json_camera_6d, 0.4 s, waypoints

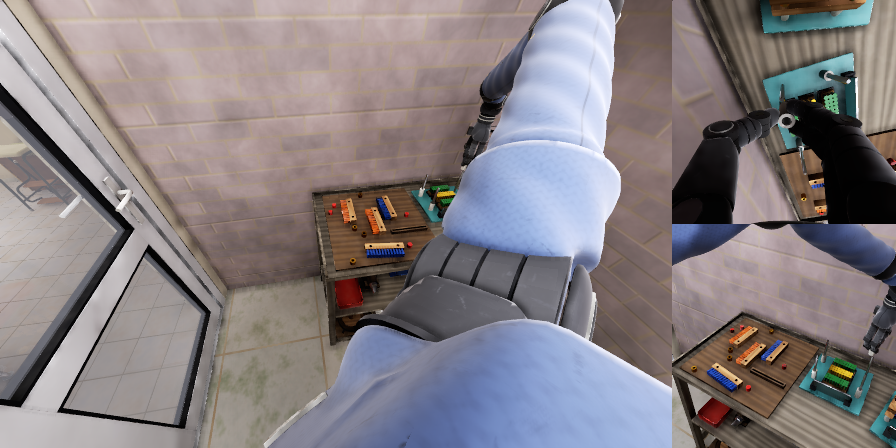R 616 -299 1056, -1 71 70, -17 69 -70, 8, tips 0 -16 177, 15 12 178, -15 16 179. Base. Head -46 44. Camera 734, 0 -71 -71
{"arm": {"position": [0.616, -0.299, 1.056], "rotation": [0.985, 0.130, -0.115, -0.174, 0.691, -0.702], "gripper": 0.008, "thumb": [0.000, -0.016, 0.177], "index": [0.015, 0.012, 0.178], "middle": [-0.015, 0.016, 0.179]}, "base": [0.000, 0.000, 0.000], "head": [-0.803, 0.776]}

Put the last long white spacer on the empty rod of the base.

{"arm": {"position": [0.623, -0.301, 1.056], "rotation": [0.985, 0.126, -0.119, -0.173, 0.695, -0.697], "gripper": 0.000, "thumb": [0.000, -0.006, 0.173], "index": [0.015, 0.006, 0.175], "middle": [-0.015, 0.005, 0.175]}, "base": [0.000, 0.000, 0.000], "head": [-0.803, 0.776]}
